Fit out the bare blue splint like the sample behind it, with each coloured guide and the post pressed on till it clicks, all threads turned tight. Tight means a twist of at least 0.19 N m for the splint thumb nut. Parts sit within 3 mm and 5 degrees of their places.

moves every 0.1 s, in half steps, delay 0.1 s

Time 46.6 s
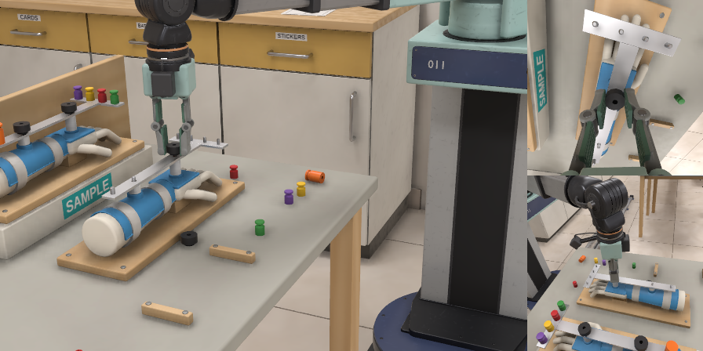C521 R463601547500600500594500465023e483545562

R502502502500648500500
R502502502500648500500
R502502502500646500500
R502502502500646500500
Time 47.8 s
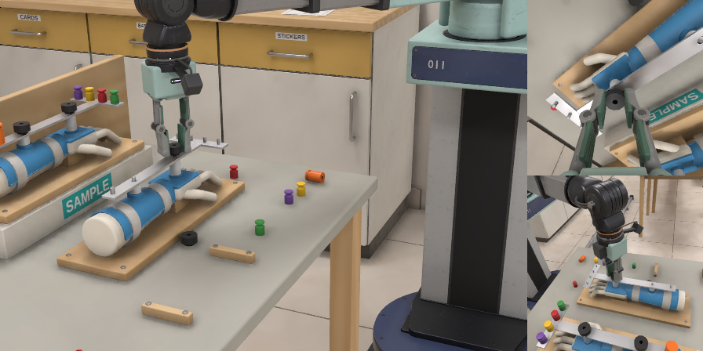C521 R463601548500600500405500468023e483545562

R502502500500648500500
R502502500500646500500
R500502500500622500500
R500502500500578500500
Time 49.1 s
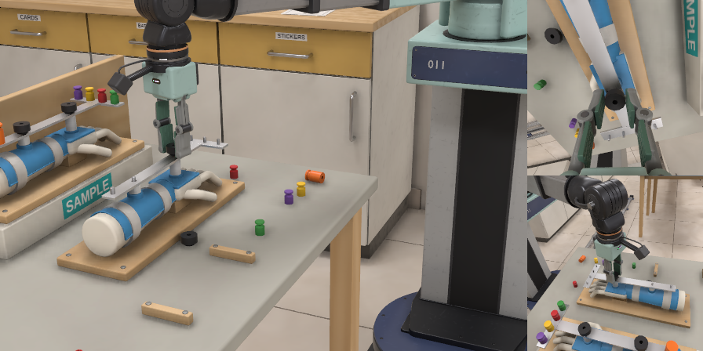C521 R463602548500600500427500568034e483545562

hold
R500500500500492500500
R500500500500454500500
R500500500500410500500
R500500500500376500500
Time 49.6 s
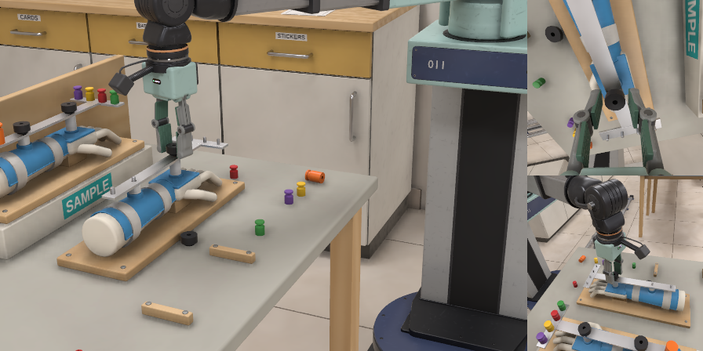C521 R463602548500600500419500559034e483545562

R500500500500360500500
R500500500500356500500
R500500500500354500500
R500500500500354500500
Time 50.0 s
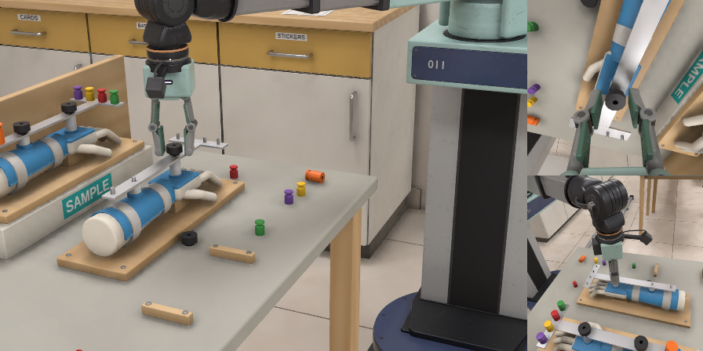C521 R463602548500600500401500486034e483545562

R500500500500354500500
R500500500500354500500
R500500500500354500500
R500500500500354500500
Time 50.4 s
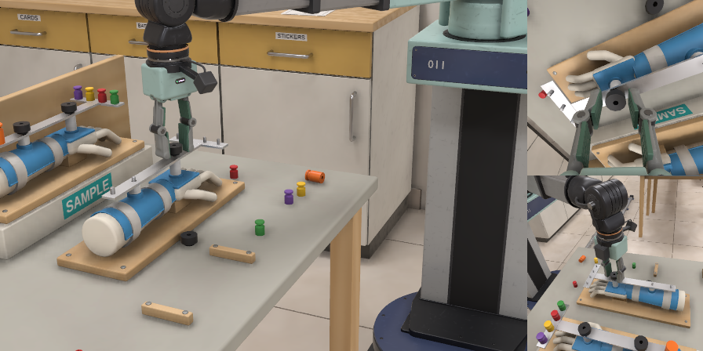C521 R463602548500600500443500418034e484545562

R500500500500354500500
R500500500500354500500
R500500500500354500500
R500500500500354500500
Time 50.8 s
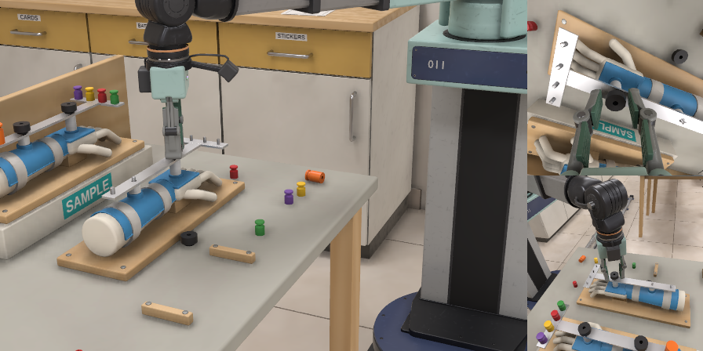C521 R463602548500600500522500402034e484545562

R500500500500354500500
R500500500500354500500
R500500500500354500500
R500500500500354500500
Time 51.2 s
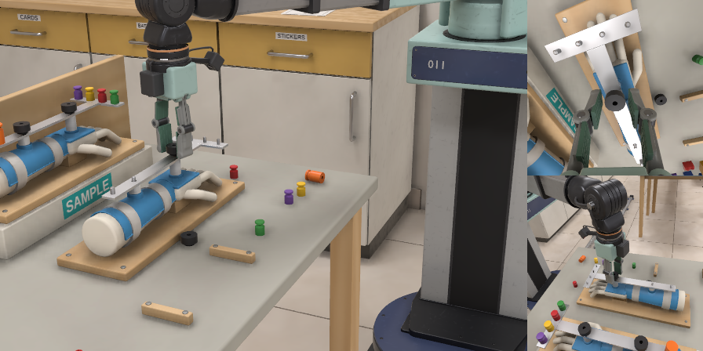C521 R463602548500600500586500450034e484545562

R500500500500354500500
R500500500500354500500
R500500500500354500500
R500500500500354500500
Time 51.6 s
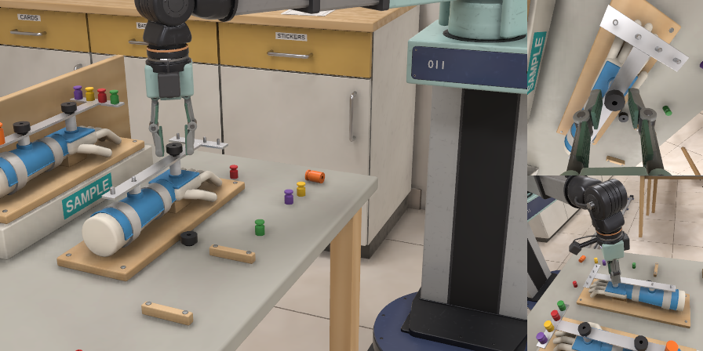C521 R463602548500600500596500529034e483545562

R500500500500354500500
R500500500500354502500
R500500500500354502500
R500500500500354500500
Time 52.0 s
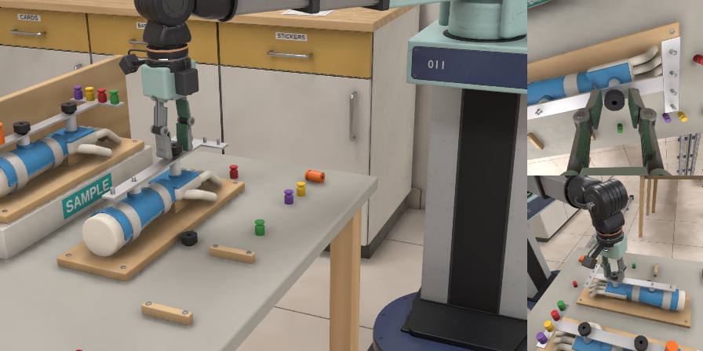C521 R463602548500600500544500590034e484545562

R500500500500362500500
R500500500500400500500
R500500500500444500500
hold
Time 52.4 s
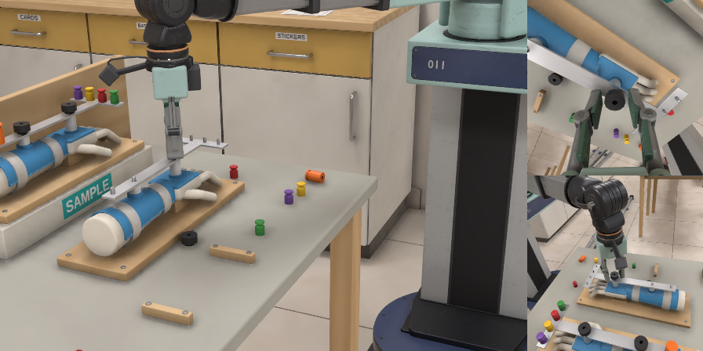C521 R463602548500600500476500597034e484545562

R500500500500494500466
hold
hold
hold
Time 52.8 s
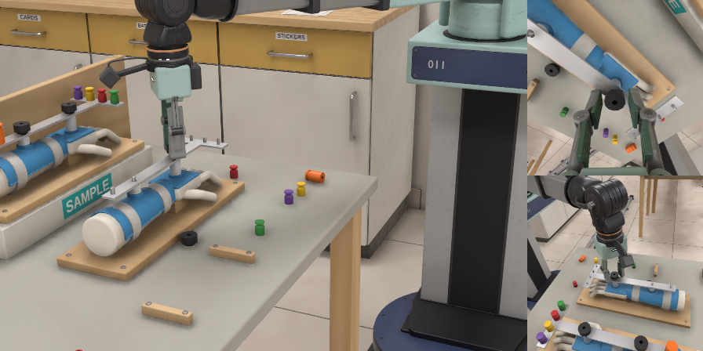C521 R463602548500600500471500596025e484545562

hold
hold
R500500500500508500500
R500500500500546500500
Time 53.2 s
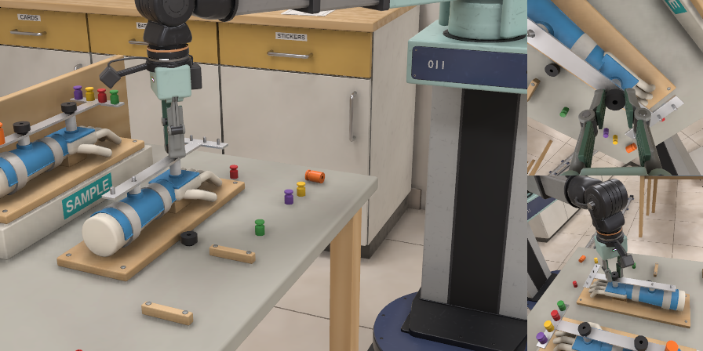C521 R463602548500600500471500596024e484545562

R500500502500590500500
R500500502500622500500
R500500502500638500500
R500500502500644500500
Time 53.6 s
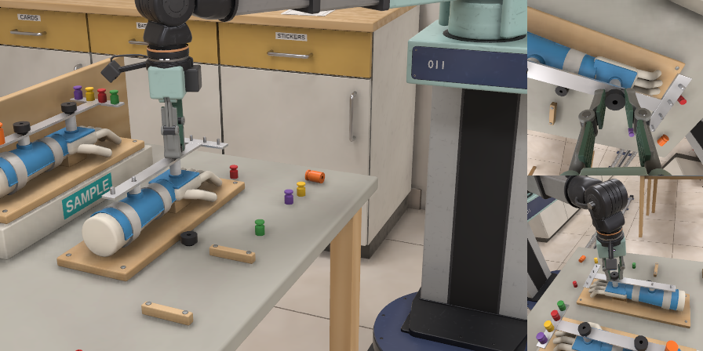C521 R463602547500600500528500596024e484545562

R500500502500646500500
R500500502500646500500
R500500502500646500500
R500500502500646500500
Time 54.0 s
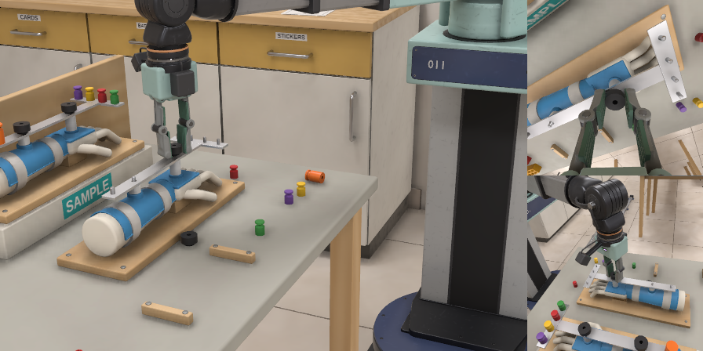C521 R463602547500600500589500545024e483545562

R500500502500646500500
R500500502500646500500
R501500504500646500500
R501500504500646500500
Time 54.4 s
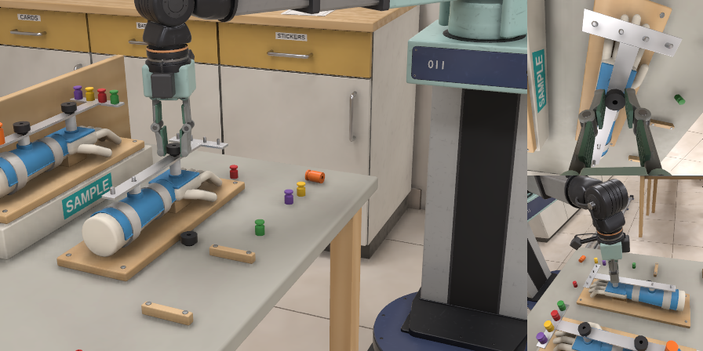C521 R463602547500600500594500465024e483545562

R503500504500646500500
R502500502500646500500
R502500502500646500500
R502500502500646500500
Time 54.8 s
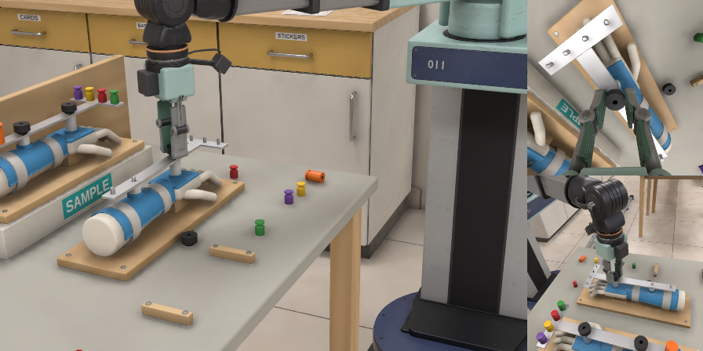C521 R463602547500600500538500408024e483545562

R502500502500646500500
R502500502500648500500
R502500502500648500500
R502500502500646500500
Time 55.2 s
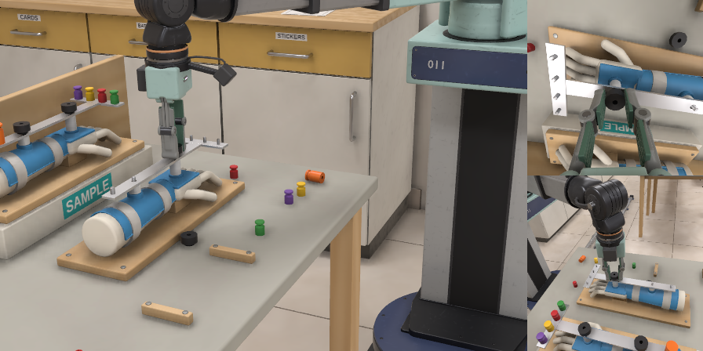C521 R463602548500600500458500409024e483545562

R502500502500646500500
R502500502500646500500
R502500500500646500500
R502502500500646500500
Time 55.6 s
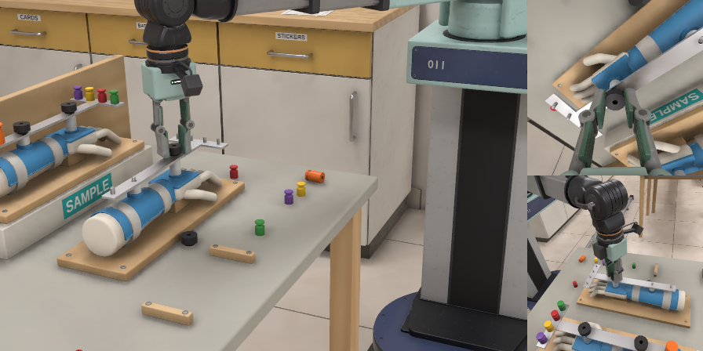C521 R463602548500600500405500469024e483545562

R502502500500646500500
R502502500500646500500
R500502500500638500500
R500502500500600500500
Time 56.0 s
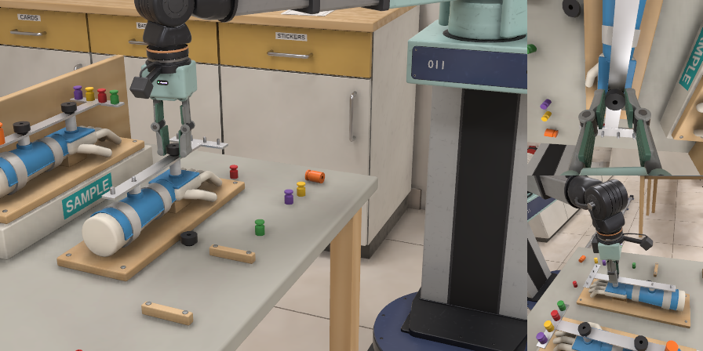C521 R463602548500600500412500548024e483545562

R500502500500556500500
hold
hold
R500500500500502500500
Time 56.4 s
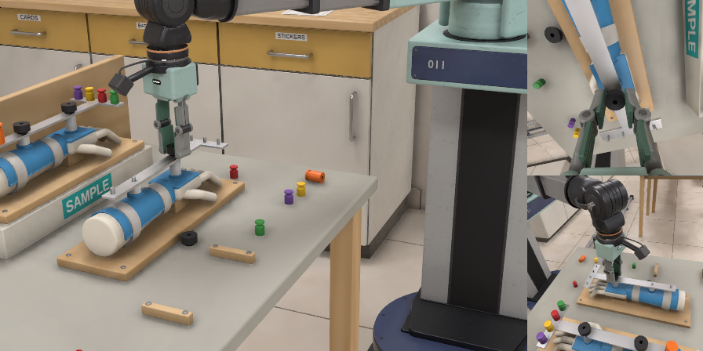C521 R463602548500600500426500568024e483545562

hold
hold
R500500500500500500510
hold
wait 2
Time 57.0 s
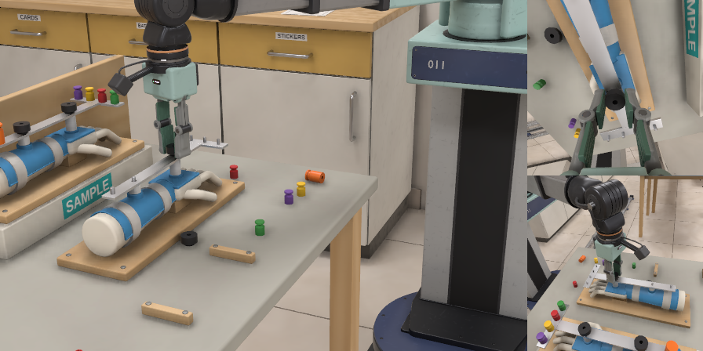C521 R463602548500600500427500568034e483545562

hold
hold
R500500500500476500500
R500500500500432500500
R500500500500390500500
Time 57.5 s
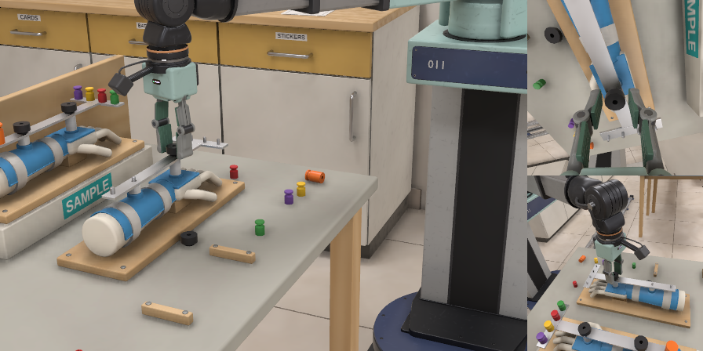C521 R463602548500600500423500563034e483545562

R500500500500366500500
R500500500498358500500
R500500500498356500500
R500500500500354500500
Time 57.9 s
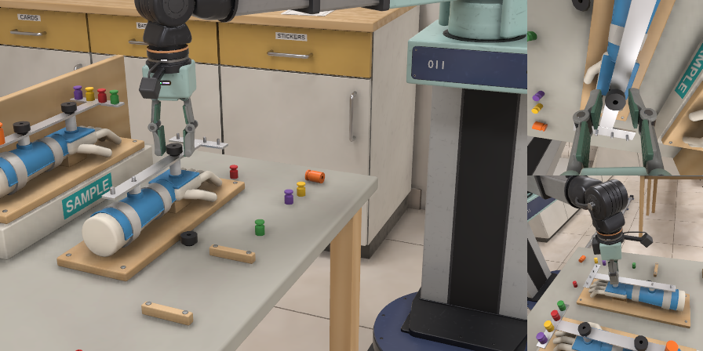C521 R463602548500600500400500496034e483545562

R500500500500354500500
R500500500500354500500
R500500500500354500500
R500500500500354500500
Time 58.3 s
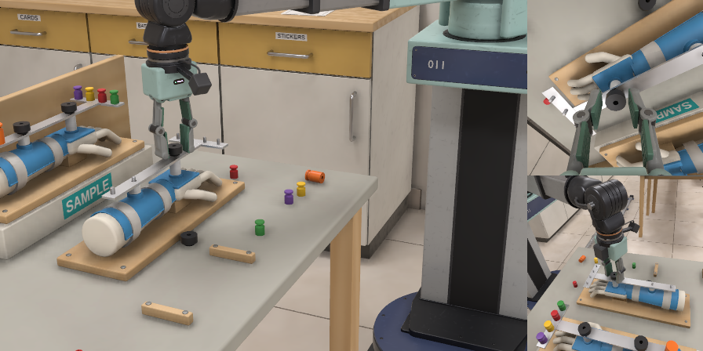C521 R463602548500600500435500424034e483545562

R500500500500354500500
R500500500500354500500
R500500500500354500500
R500500500500354500500
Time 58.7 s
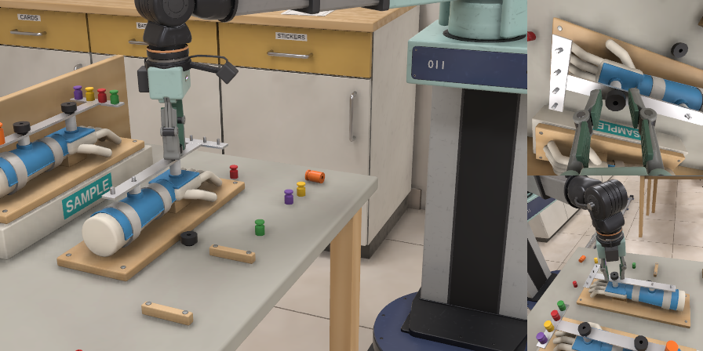C521 R463602548500600500512500401034e483545562

R500500500500354500500
R500500500500354500500
R500500500500354500500
R500500500500354500500
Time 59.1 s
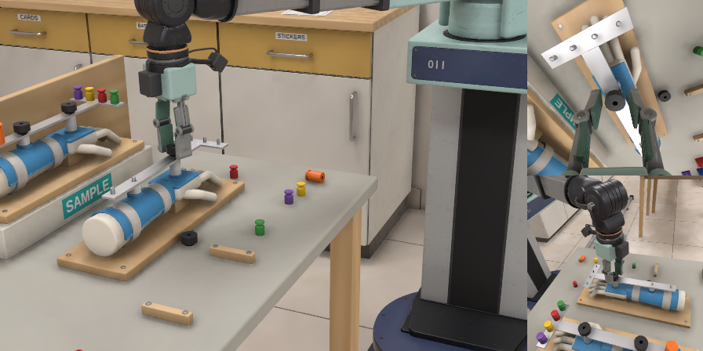C521 R463602548500600500581500441034e483545562

R500502500500354500500
R500500500500354500500
R500500500500354500500
R500500500500354500500
